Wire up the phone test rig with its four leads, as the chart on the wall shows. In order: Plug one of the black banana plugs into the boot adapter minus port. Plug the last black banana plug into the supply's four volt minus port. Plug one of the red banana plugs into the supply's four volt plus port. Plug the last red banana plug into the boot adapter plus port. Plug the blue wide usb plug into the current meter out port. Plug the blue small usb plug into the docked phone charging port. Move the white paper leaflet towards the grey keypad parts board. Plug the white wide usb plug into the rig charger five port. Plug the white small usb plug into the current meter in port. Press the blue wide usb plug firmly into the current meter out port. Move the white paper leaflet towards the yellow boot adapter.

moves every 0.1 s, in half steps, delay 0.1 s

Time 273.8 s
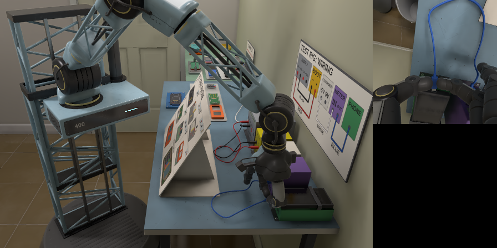C530 R559660419506600502484499599006t500484658i530595676m500513660r470597675e468523452

R504500500
R504500498500498500500
hold
R502500500500498500500
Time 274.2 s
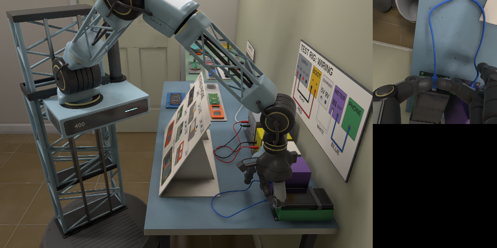C530 R560660419506600502483499598006t500484658i530595676m500513660r470597675e468523452

hold
hold
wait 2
R502500500
R504500500500498500500
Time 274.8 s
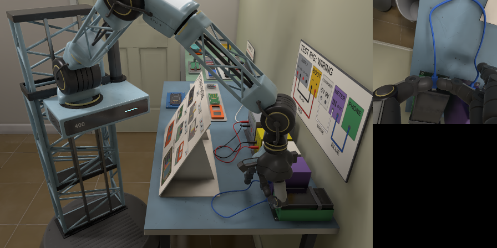C530 R560660419506600502482499598006t500484658i530595676m500513660r470597675e468523451

hold
hold
hold
hold
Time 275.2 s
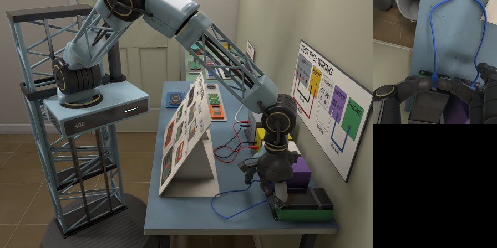C530 R560660419506600502481499598006t500484658i530595676m500513660r470597675e468524451

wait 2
R502500498
R502500498500500498500
hold
R502498498
R502500498500500500500
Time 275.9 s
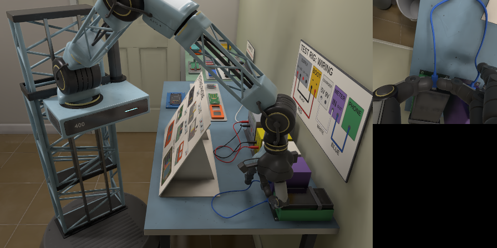C530 R560660419506600502481499598006t500484658i530595676m500513660r470597675e468524451

hold
R500500498
hold
R500500498500500500500
hold
R502500498500498498500
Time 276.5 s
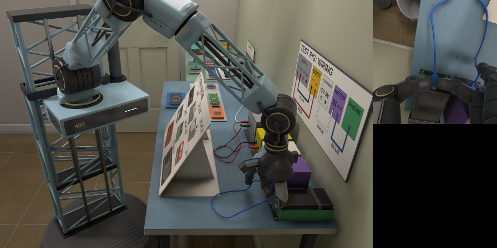C530 R561660419507600502480499598006t500484658i530595676m500513660r470597675e468524451

hold
hold
Rt500503499m500495499
hold
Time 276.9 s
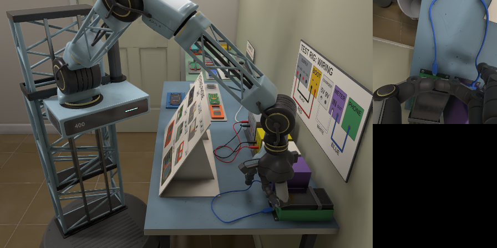C530 R561660418507600503479499598000t500487656i530595676m500508657r470597675e467524450

Rt500502500
Rt500503499m500496499
hold
R500500500502500500500t500503499
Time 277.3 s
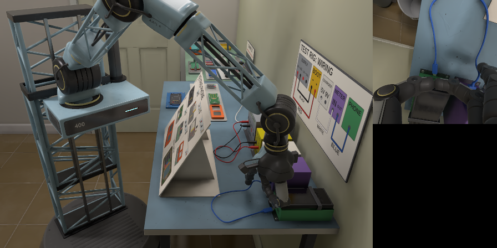C530 R561660418507600503479499598000t500488657i530595676m500507658r470597675e467524450

R496500500506498499500t500501499i500508496m500499499r500505498
R490502497510496499500t500498501i500517491m500504501r500512494
R484502496512494497500t500496501i500522487m500507502r500522487
R486502498514494498500i500520487r500519488
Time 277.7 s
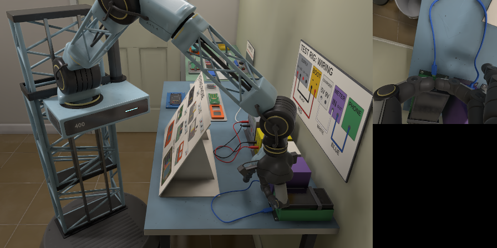C530 R560660418508599507477495597000t500487657i530606671m500509659r470605672e466525448

R486504498514494498500i500515489r500513490
R488508497512494497500r500507494e485514474
R493520493508494497500i500504496r500506495
R498530496504494498500
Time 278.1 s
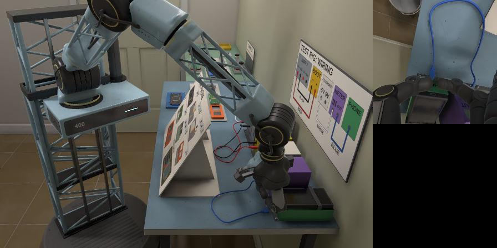C530 R557661418509598515474487596006t500484658i530622659m500514660r470621660e462528442

R501538494i500503497
R501536492500496500500i500503497
R501526494
R502518496
